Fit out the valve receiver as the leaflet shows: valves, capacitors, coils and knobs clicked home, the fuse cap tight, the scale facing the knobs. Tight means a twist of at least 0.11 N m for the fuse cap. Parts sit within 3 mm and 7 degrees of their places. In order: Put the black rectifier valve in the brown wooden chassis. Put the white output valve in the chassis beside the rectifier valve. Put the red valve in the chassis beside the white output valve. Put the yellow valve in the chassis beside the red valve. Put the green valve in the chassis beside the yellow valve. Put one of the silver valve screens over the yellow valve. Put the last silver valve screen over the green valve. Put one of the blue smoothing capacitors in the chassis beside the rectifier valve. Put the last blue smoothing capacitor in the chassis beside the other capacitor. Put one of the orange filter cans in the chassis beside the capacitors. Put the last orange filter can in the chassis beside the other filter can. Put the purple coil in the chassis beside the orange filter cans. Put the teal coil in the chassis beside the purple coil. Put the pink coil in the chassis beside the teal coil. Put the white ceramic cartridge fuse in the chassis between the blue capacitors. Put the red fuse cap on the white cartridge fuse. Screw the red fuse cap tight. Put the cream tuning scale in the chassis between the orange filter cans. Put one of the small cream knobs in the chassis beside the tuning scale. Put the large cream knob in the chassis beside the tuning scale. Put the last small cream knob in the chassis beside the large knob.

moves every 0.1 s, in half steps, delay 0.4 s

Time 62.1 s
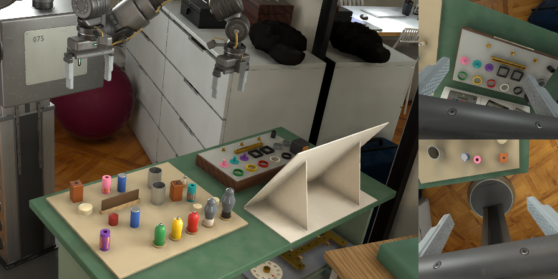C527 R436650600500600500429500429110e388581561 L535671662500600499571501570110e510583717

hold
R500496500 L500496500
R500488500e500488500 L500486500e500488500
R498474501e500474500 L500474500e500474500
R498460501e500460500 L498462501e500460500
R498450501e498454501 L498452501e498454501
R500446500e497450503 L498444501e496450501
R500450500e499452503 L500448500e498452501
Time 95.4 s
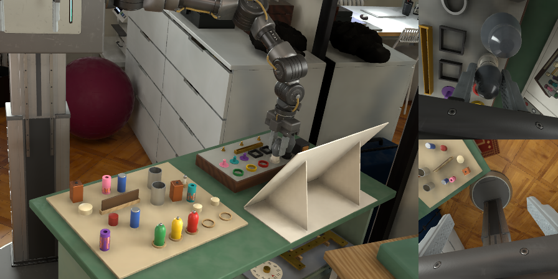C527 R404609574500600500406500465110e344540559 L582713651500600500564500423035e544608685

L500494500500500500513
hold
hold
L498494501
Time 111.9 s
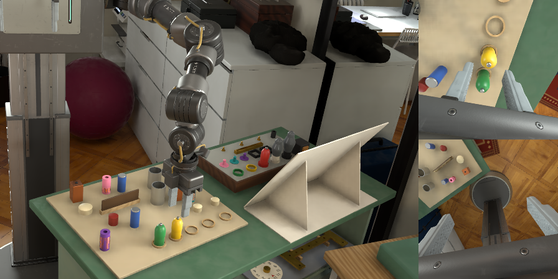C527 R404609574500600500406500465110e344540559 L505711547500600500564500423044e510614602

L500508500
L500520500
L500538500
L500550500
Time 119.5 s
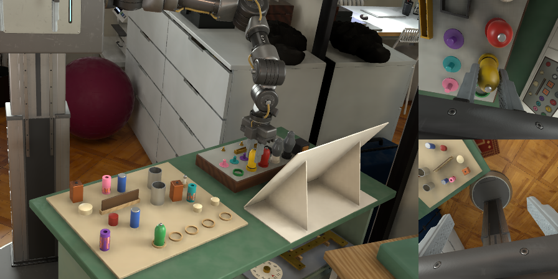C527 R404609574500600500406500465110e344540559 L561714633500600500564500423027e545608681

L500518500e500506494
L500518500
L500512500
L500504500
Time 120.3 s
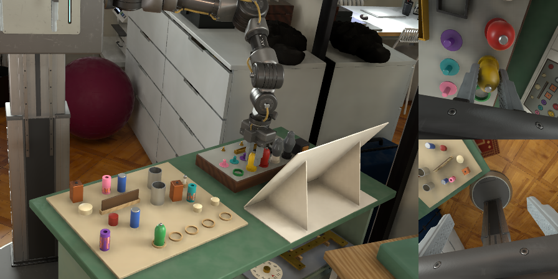C527 R404609574500600500406500465110e344540559 L561716633501600500564500423027e545608679

hold
L500494500500500500515
L500494500500500500512
hold
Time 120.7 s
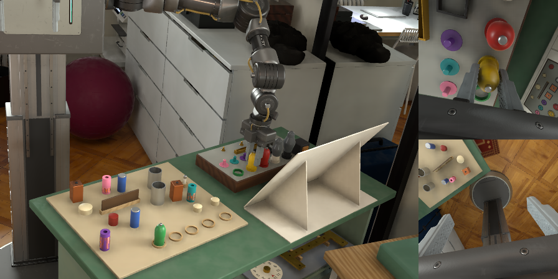C527 R404609574500600500406500465110e344540559 L561716633500600500564500423027e545608679

hold
hold
hold
L500496500
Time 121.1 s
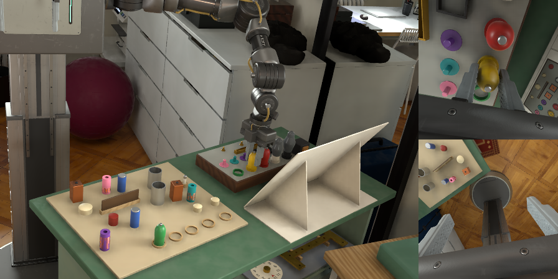C527 R404609574500600500406500465110e344540559 L561715633500600500564500423040e545608679

L500486500
L498466501
L498446501
L492438490
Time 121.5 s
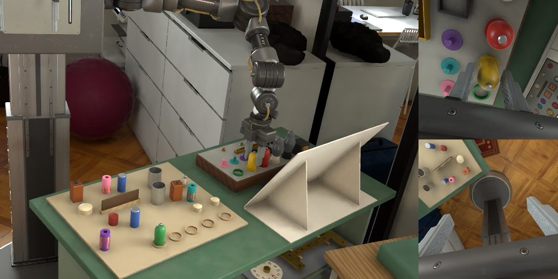C527 R404609574500600500406500465110e344540559 L561715633500600500564500423039e545608679

L483444476
L469458454500500500505
L454472431
L442482414
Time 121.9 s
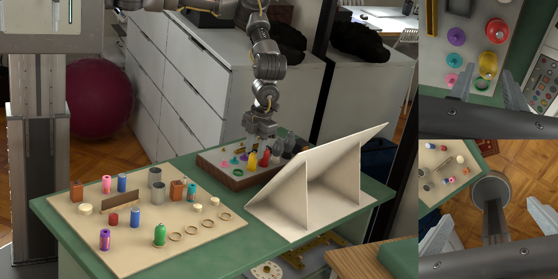C527 R404609574500600500406500465110e344540559 L560706633500600500564500423039e545605683

L437492408
L435498406e498496405
L433500407e491494403
L436500408
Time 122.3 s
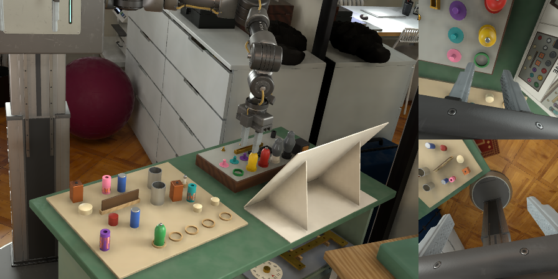C527 R404609574500600500406500465110e344540559 L552699620500600500564500423044e545603675

L437500408
L437498406
L437500408
L436500408
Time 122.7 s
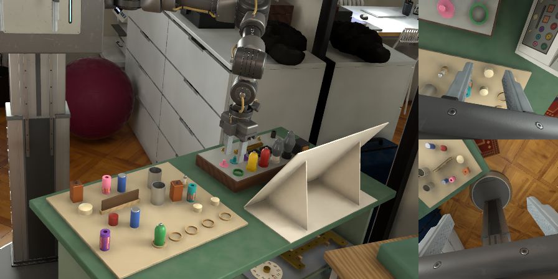C527 R404609574500600500406500465110e344540559 L539699602500600500564500423044e544602656

L436500410
L436498410e454502406
L437498406e445498405
L437498406
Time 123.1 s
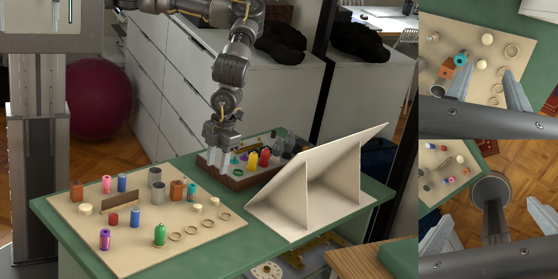C527 R404609574500600500406500465110e344540559 L525699583500600500564500423044e537604636

L436500408
L436502410
L437504408
L443514416
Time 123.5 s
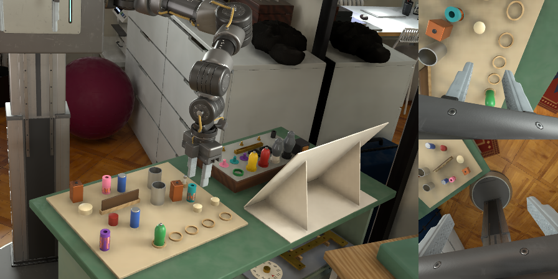C527 R404609574500600500406500465110e344540559 L512699564500600500564500423044e526604618

L449526429
L465538449
L481546471
L493546487
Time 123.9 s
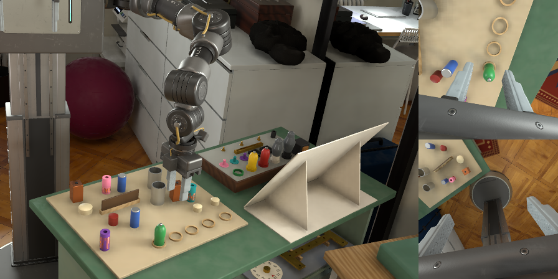C527 R404609574500600500406500465110e344540559 L499700546500600500564501423044e510607601

L499534498
L503520501
hold
L500502500
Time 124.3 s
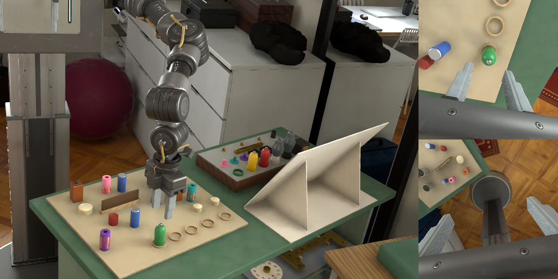C527 R404609574500600500406500465110e344540559 L494709538500600501564501423044e499614594

hold
hold
L500508500
L500520500
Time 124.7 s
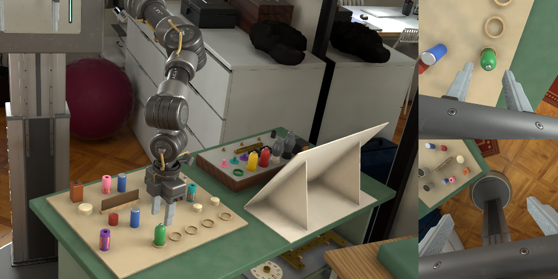C527 R404609574500600500406500465110e344540559 L494711539500600500564500423044e498616594

L500536500
L500548500
L501550502
L500544500
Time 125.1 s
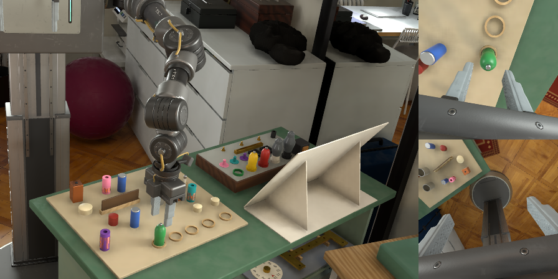C527 R404609574500600500406500465110e344540559 L494713538500600500564500423044e498617594

L500532500
L500518500
L500508500
L500502500
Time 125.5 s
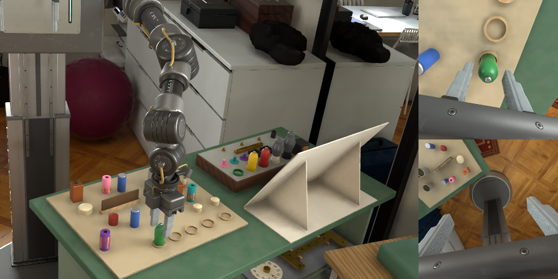C527 R404609574500600500406500465110e344540559 L494723538500600500564500423044e493624593

hold
L500498500500500500460
L500500500500500500460
L500500500500500500460
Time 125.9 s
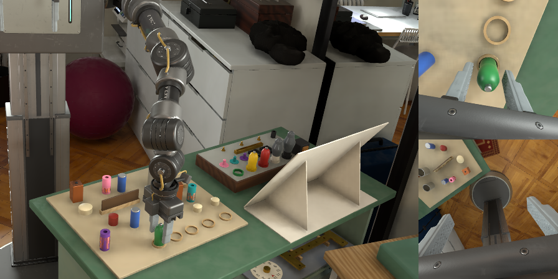C527 R404609574500600500406500465110e344540559 L494725538500600500564500423044e491626593

L498500501500500500464
hold
hold
hold
L502494499
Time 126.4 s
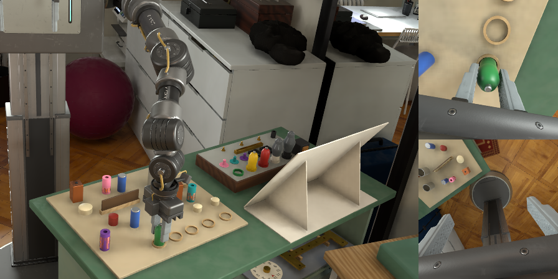C527 R404609574500600500406500465110e344540559 L494725538500600500564500423028e491626593

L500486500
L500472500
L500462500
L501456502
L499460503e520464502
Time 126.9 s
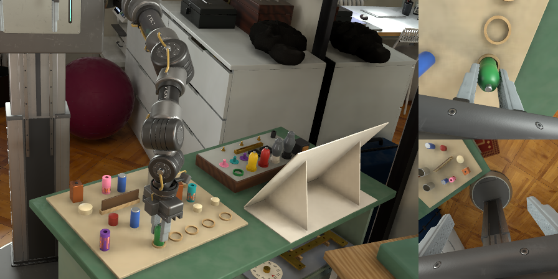C527 R404609574500600500406500465110e344540559 L494724538500600500564500423027e492625593

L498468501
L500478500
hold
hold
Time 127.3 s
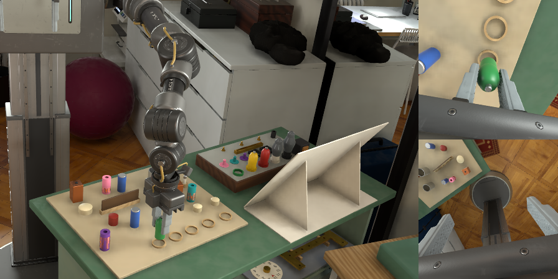C527 R404609574500600500406500465110e344540559 L495717538500600500564500423029e497619594

hold
hold
hold
hold
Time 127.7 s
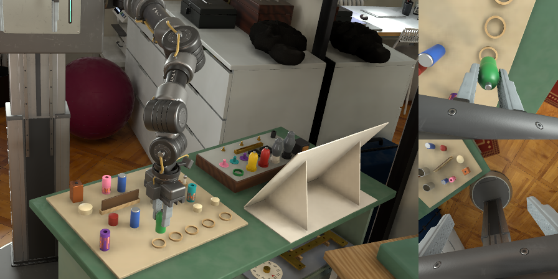C527 R404609574500600500406500465110e344540559 L494713538500600500564500423027e498617594

L498500501
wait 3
L505488507
L510478516
L523472536
L537474561
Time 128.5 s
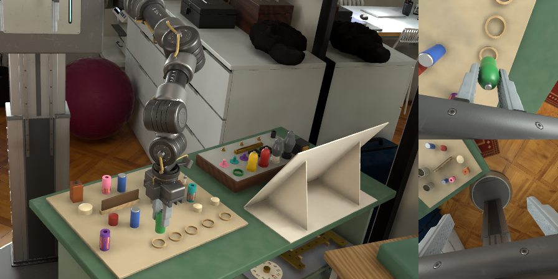C527 R404609574500600500406500465110e344540559 L494714538500600500564500423027e498617594

L550474582
L559480594
L563486601
L563490601
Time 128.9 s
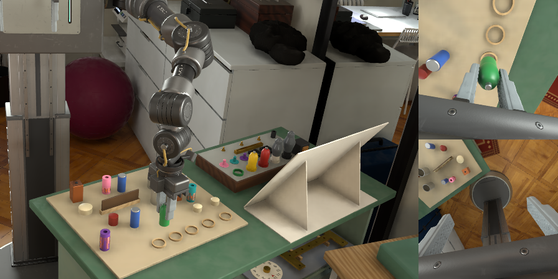C527 R404609574500600500406500465110e344540559 L498709545500600500564500423027e508613600

L561492599e568482588
L561494599
L561494599
L563496599
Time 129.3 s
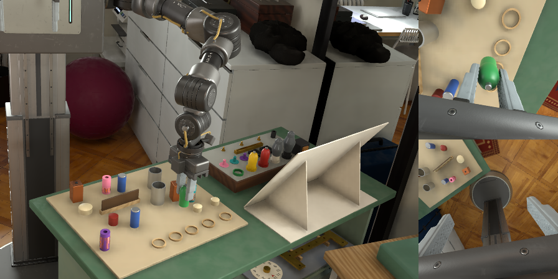C527 R404609574500600500406500465110e344540559 L511706565500600500564500423027e526609618

L563498601
L561498599
L563498601
L560500597
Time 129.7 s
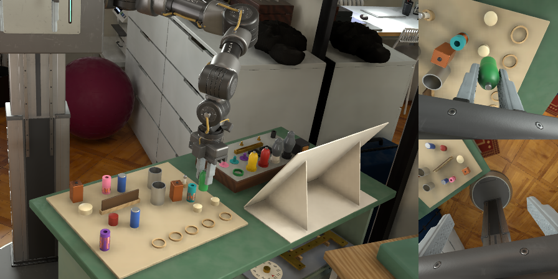C527 R404609574500600500406500465110e344540559 L524704585500600500564500423027e538607637

L559500596
L559500594e511490590
L550504580
L538512565
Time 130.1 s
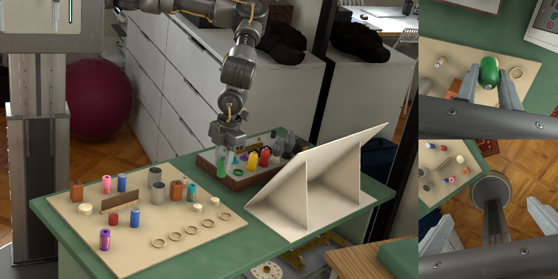C527 R404609574500600500406500465110e344540559 L537704605500600500564500423027e544606658

L526524542
L514534521
L505534507
L500524500
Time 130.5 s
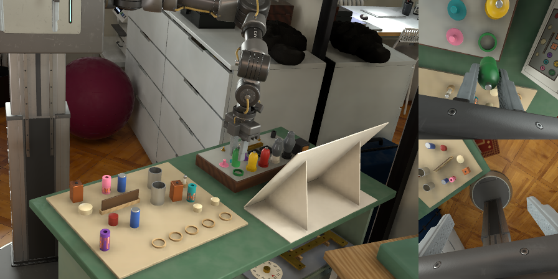C527 R404609574500600500406500465110e344540559 L547705621500600500564500423027e545605674

L499512498
hold
hold
hold
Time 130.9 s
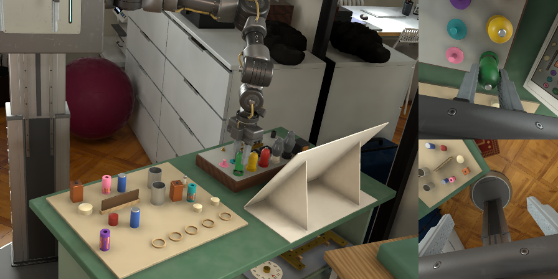C527 R404609574500600500406500465110e344540559 L549712624500600500564500423027e545607674

hold
L500504500
L498506501
L498510501
